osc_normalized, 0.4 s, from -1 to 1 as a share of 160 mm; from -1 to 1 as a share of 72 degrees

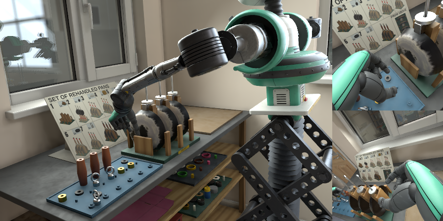R 389 -182 383, 1 88 -47, 100 -2 0, 21, tips 14 22 125, 15 72 126, 6 43 74, -10 40 66, -22 39 59. L 430 346 154, -11 -40 -91, -96 27 -1, 21, tips 15 -22 125, 15 -72 126, 6 -44 74, -10 -40 66, -22 -39 60. Base. Camera -275 1145 490, 55 -80 -25, -83 -56 -6

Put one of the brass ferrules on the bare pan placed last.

[0.000, 0.000, 0.000, 0.000, 0.000, 0.000, 0.56, 0.000, 0.000, 0.000, 0.000, 0.000, 0.000, 0.000, 0.000, 0.000, 0.000, 0.000, 0.000, 0.000, 0.000, 0.000, -0.036, 0.107, -0.374, -0.010, 0.004, 0.181, 0.56, 0.000, 0.000, 0.000, 0.000, 0.000, 0.000, 0.000, 0.000, 0.000, 0.000, 0.000, 0.000, 0.000, 0.000, 0.000, 0.000, 0.000, 0.000]
